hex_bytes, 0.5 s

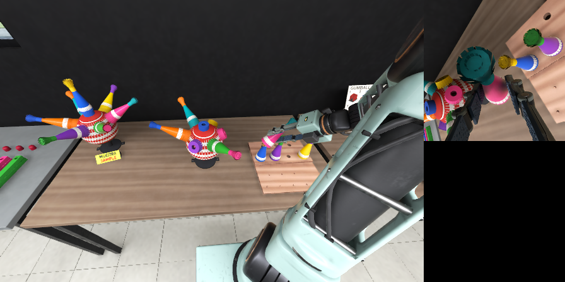R 266 444 466, -45 73 51, 78 60 -17, 41. Base. Camera 661, 0 71 70, 100 0 0

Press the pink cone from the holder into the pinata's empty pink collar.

8803BBAED951714C2CB7E800800800
